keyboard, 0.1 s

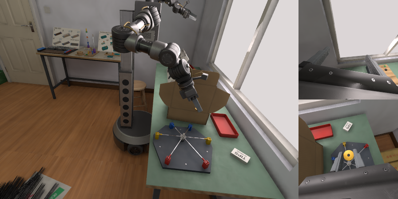R 265 390 594, 57 80 -18, -12 -14 -98, 31. L 460 57 1691, 92 34 -18, -26 21 -94, 110. Base. Camera 1395, 4 52 85, 100 -7 0

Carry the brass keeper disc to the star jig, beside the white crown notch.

R> a8 f25 i1 e2 l1 x30
